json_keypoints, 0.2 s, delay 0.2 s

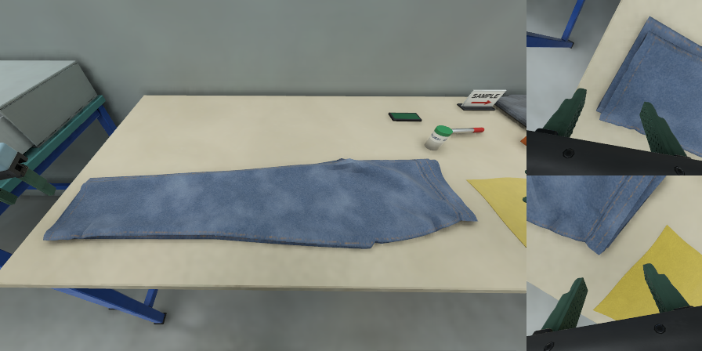R 461 -538 146, 17 -1 -98, 79 -59 14, 70. L 474 512 99, 12 -3 -99, 27 -96 6, 67. Base. Head 0 48. Camera 203 0 460, 67 0 -74, 0 -100 0
{"right": {"points": [440.2, -537.3, 264.1, 425.4, -511.5, 139.4, 496.5, -565.0, 152.4]}, "left": {"points": [460.5, 515.4, 218.5, 486.2, 469.9, 101.9, 462.6, 553.8, 96.7]}, "base": [0.0, 0.0, 0.000], "head": [-0.001, 0.838]}

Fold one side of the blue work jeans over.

{"right": {"points": [440.0, -537.3, 264.0, 425.3, -511.5, 139.4, 496.4, -565.0, 152.3]}, "left": {"points": [495.6, 503.4, 190.5, 503.2, 455.2, 73.0, 496.2, 539.1, 68.4]}, "head": [0.001, 0.838]}
